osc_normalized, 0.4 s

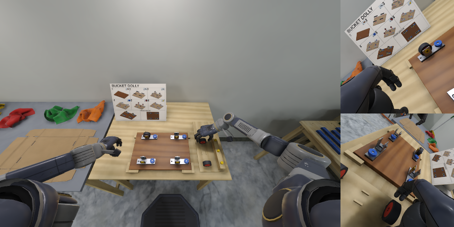R 489 -225 54, 0 0 -100, 1 100 0, 62, tips 15 8 125, 24 85 125, 7 86 125, -10 40 66, -22 39 59. L 381 302 138, 0 0 -100, -100 0 0, 42, tips 15 -18 124, 24 -75 125, 6 -76 125, -10 -40 66, -21 -40 59. Base. Head 0 49. Camera 112 1 757, 66 0 -75, 0 -100 0

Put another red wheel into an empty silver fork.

[0.001, -0.001, -0.048, 0.000, 0.000, 0.000, -0.30, 0.000, 0.000, 0.000, 0.000, 0.000, 0.000, 0.000, 0.000, 0.000, 0.000, 0.000, 0.000, 0.000, 0.000, 0.000, 0.000, 0.000, 0.000, 0.000, 0.000, 0.000, 0.12, 0.000, 0.000, 0.000, 0.000, 0.000, 0.000, 0.000, 0.000, 0.000, 0.000, 0.000, 0.000, 0.000, 0.000, 0.000, 0.000, 0.000, 0.000, 0.000, 0.000]
